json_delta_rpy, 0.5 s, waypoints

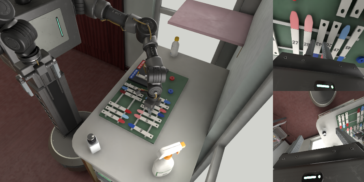R 340 -160 404, 0 0 -100, 0 100 0, 110. L 596 225 32, 0 0 -100, -15 99 0, 25. Base. Camera 908 -328 952, -39 51 -77, 78 63 2

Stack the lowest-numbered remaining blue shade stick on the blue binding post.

{"right": {"position": {"x": -0.6, "y": -0.1, "z": 0.2}}, "left": {"position": {"x": -0.5, "y": 0.5, "z": 0.8}, "grip": 0.14}, "base": {"forward": -0.5, "left": 0.0, "turn_left": 0.0}}
